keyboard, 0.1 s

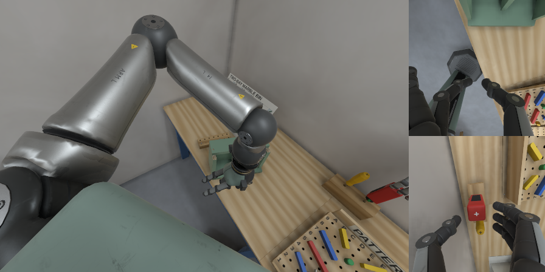R 715 520 199, 0 100 -1, -88 0 -47, 59, tips 0 -39 145, 23 38 146, 0 38 146, -23 38 146. L 102 528 204, -1 100 0, 100 1 8, 16, tips 0 18 145, 23 -103 129, 0 -16 147, -23 -102 129. Base. Camera 776, 0 77 64, 100 0 0

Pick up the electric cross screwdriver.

R> a1 f8 L> x1
